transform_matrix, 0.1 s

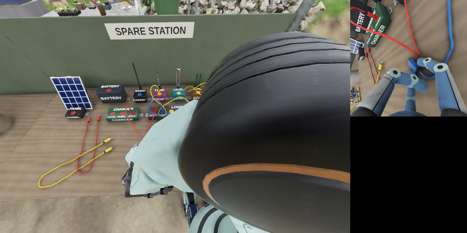R 271 379 31, 66 30 -69, -63 -27 -73, 39, tips 0 28 102, 19 20 149, -19 20 148. Base. Head -3 54. Camera 57 206 581, 58 -3 -81, -5 -100 0
matrix: 0.406 -0.630 0.662 0.271 -0.914 -0.274 0.299 0.379 -0.007 -0.727 -0.687 0.031; gripper: 0.039; thumb: 0.000 0.028 0.102; index: 0.019 0.020 0.149; middle: -0.019 0.020 0.148
base: 0.000 0.000 0.000
head: -0.050 0.949

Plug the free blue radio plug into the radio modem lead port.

matrix: 0.407 -0.631 0.661 0.270 -0.914 -0.275 0.299 0.379 -0.007 -0.726 -0.688 0.033; gripper: 0.028; index: 0.018 0.005 0.145; middle: -0.019 0.003 0.145
head: -0.052 0.947
